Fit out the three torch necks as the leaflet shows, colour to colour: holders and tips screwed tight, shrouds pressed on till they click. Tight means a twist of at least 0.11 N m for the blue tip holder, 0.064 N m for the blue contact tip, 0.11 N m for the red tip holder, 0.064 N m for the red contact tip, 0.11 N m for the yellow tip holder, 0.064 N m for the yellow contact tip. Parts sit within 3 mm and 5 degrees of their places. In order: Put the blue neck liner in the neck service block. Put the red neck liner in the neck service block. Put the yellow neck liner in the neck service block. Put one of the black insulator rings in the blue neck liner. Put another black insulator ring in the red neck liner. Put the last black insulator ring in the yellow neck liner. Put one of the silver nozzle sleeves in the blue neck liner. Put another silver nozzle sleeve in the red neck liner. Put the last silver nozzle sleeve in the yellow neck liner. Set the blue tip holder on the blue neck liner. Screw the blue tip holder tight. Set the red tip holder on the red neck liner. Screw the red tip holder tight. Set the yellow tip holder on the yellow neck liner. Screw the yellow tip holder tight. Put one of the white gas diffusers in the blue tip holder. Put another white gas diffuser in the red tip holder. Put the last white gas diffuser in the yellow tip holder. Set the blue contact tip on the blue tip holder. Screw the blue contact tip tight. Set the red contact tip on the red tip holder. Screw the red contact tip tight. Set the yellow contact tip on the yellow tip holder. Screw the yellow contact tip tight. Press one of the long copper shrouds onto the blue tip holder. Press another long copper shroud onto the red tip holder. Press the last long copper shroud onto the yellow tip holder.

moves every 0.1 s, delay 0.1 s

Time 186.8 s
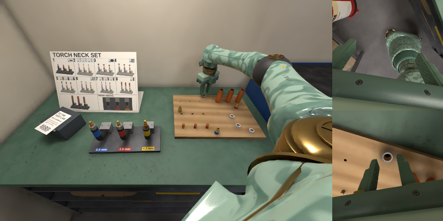C544 R558617409500600500587500550034e580548341 L402558239500600500576500565110e389515169 E460544

R499505501
R499509501
R499512500
R500511500
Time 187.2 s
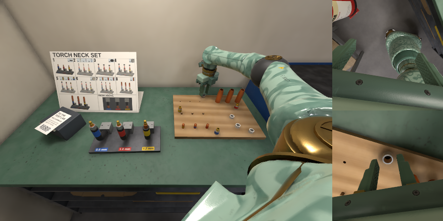C544 R558619409500600500587500550034e579549341 L402558239500600500576500565110e389515169 E460544

R500507500
hold
hold
R500500500500500500466
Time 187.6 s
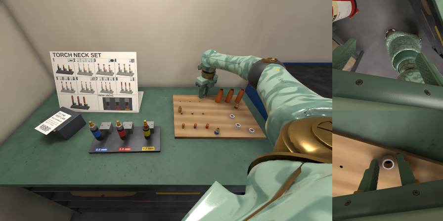C544 R558622409500600500587500550034e578550341 L402558239500600500576500565110e389515169 E460544

hold
hold
hold
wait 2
R501493499
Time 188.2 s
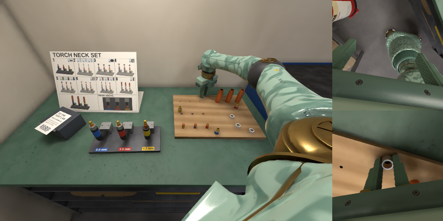C544 R557622409500600500587500550020e578551341 L402558239500600500576500565110e389515169 E460544

R500485499e504490500
R498473496
R493467491
R481470479499498500500
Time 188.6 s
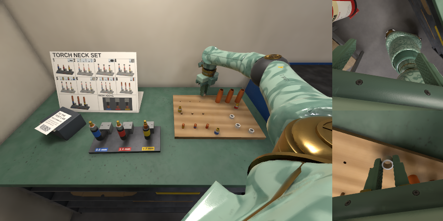C544 R557618409500600500587500550020e580547341 L402558239500600500576500565110e389515169 E460544

R470477467499495500500
R464482460499492500500
R463484458499492500500
R462485458499492501500
